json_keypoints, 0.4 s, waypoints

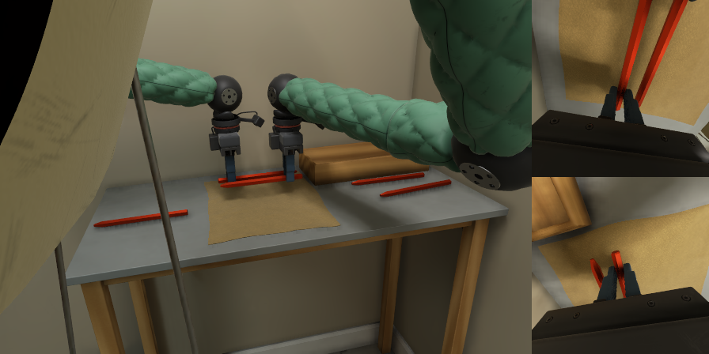R 736 -322 53, 0 0 -100, -99 -11 0, 14. L 755 -174 56, 0 0 -100, -99 -13 0, 14. Base. Camera -127 -214 400, 93 -5 -37, -7 -100 -5
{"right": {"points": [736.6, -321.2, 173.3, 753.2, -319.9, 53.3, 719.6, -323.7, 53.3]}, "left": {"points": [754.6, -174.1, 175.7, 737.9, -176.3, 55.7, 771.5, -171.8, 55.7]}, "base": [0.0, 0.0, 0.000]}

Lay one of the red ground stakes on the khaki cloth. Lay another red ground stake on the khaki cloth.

{"right": {"points": [738.4, -317.2, 172.8, 748.2, -316.2, 52.8, 728.3, -318.4, 52.8]}, "left": {"points": [756.5, -175.3, 175.7, 746.6, -176.4, 55.7, 766.5, -174.2, 55.7]}}
